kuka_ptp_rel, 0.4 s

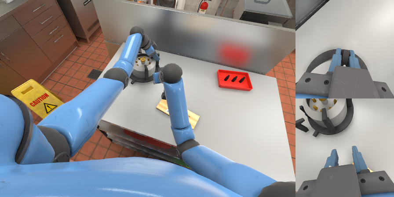R joints -31 21 115 -5 -102 6, 550 45 1054, 52 22 -83, 39 -92 0, 37. L joints -1 56 41 30 -81 -64, 775 94 1001, 24 -49 -83, -90 -44 0, 20. Torso joints 696. Base. Camera 96 14 1606, 50 11 -86, 21 -98 0

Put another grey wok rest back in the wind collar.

R: PTP_REL {A1 -0.02, A2 -0.01, A3 0.05, A4 -0.02, A5 -0.03, A6 0.01}
L: PTP_REL {A1 -0.03, A2 0.02, A3 -0.11, A4 0.01, A5 0.08, A6 -0.03}
L: GRIP(37.7)
